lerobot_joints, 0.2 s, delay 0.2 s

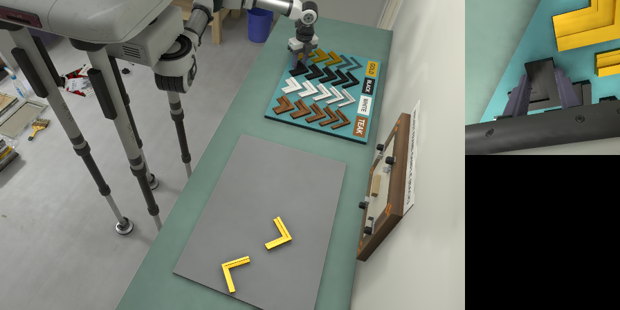R joints -99 105 101 89 75 80 -123, 559 461 29, 0 0 -100, 70 71 0, 35. Torso joints 600. Base. Camera 721 -730 896, -22 58 -79, 93 36 0
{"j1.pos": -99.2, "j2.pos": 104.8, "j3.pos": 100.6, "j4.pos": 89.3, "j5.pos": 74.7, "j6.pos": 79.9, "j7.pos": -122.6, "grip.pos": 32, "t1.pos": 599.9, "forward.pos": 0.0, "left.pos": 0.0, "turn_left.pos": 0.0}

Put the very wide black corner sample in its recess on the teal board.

{"j1.pos": -99.2, "j2.pos": 104.8, "j3.pos": 100.6, "j4.pos": 89.3, "j5.pos": 74.7, "j6.pos": 79.8, "j7.pos": -122.7, "grip.pos": 46, "t1.pos": 599.8, "forward.pos": 0.0, "left.pos": 0.0, "turn_left.pos": 0.0}
